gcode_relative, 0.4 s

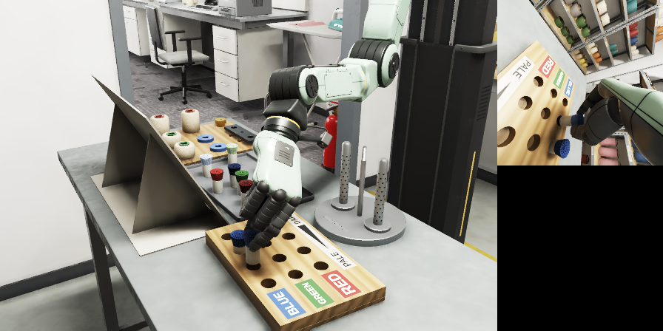R 740 215 90, 44 -21 -87, 47 88 2, 11, tips 19 35 148, 21 77 150, 8 54 76, -14 52 68. Camera 1148 751 504, -55 -74 -40, -79 61 -2

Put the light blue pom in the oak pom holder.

G91 G1 X1.2 Y0.5 Z-3.2 A0.0 B0.0 C0.0 S0.0
